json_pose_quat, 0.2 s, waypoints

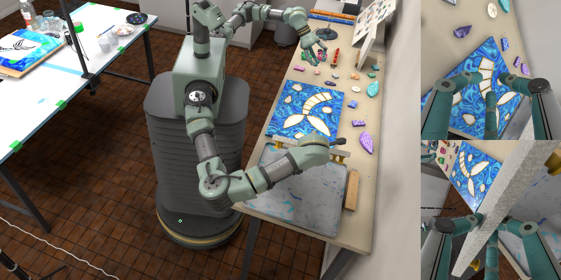R 439 -304 250, 15 70 -70, -14 -69 -71, 11, tips 0 -21 146, 7 7 143, -6 7 143. L 543 366 164, 57 -36 -74, 76 -13 64, 30, tips 0 23 147, 20 -11 147, -20 -12 147. Base. Camera 213 -1077 1074, -10 68 -73, 99 14 0
{"right": {"position": [0.439, -0.304, 0.250], "rotation": [0.384, -0.918, 0.094, -0.041], "gripper": 0.011, "thumb": [0.000, -0.021, 0.146], "index": [0.007, 0.007, 0.143], "middle": [-0.006, 0.007, 0.143]}, "left": {"position": [0.543, 0.366, 0.164], "rotation": [0.336, 0.742, 0.567, 0.125], "gripper": 0.030, "thumb": [0.000, 0.023, 0.147], "index": [0.020, -0.011, 0.147], "middle": [-0.020, -0.012, 0.147]}, "base": [0.000, 0.000, 0.000]}

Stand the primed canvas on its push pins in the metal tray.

{"right": {"position": [0.431, -0.327, 0.194], "rotation": [0.466, -0.877, 0.102, -0.053], "gripper": 0.009, "thumb": [0.000, 0.010, 0.127], "index": [0.004, -0.013, 0.135], "middle": [-0.003, -0.013, 0.135]}, "left": {"position": [0.550, 0.424, 0.161], "rotation": [0.290, 0.697, 0.639, 0.148], "thumb": [0.000, 0.023, 0.146], "index": [0.020, -0.012, 0.146], "middle": [-0.020, -0.012, 0.146]}}
